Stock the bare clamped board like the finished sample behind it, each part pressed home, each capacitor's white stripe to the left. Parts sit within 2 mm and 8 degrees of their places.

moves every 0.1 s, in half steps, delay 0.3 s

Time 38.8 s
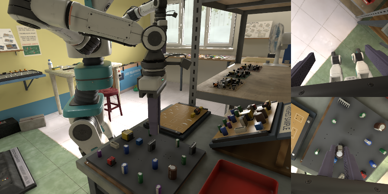C520 R510573371500600500484500401020e438488364 L524530525500600500516500401128e482471587

R573500586500430500500
R573502584500430498500
R572504582500432498500
R562516573500440500500
R551532558500452500500e565544537
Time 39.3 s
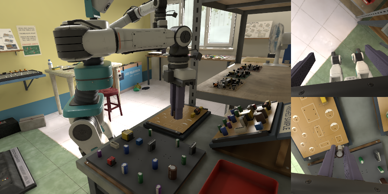C520 R530573394500600500550500413020e462512365 L524530524500600500516500401128e482471587

R529542533500472500500
R511542513500490498500
R502528502
R500510500
hold
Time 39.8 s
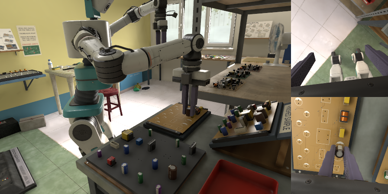C520 R542581407500600499578500437020e476524373 L524530525500600500516500401128e482471587

hold
R500502500
R502504500
R502508502500498500500
R500512502
R498520500
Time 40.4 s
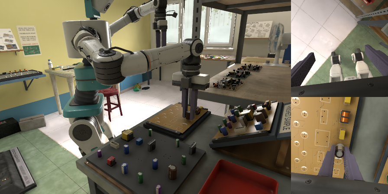C520 R542583407500600499578500437020e475524373 L524530524500600500516500401128e482471587

R498528500
R498526502
hold
R498514502
R498502502
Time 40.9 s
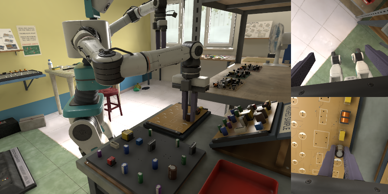C520 R542585407501600500578499438020e475525373 L523530525500600500516500401128e482471587

R498500502
hold
hold
hold
R498498502502500502510
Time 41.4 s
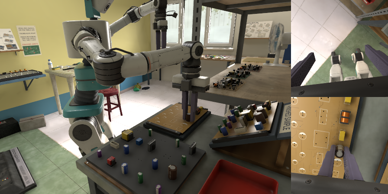C520 R542585407501600499578499438020e475525373 L524530524500600500516500401128e482471587

R498498502502500502508
hold
R500498500500500500500
hold
hold
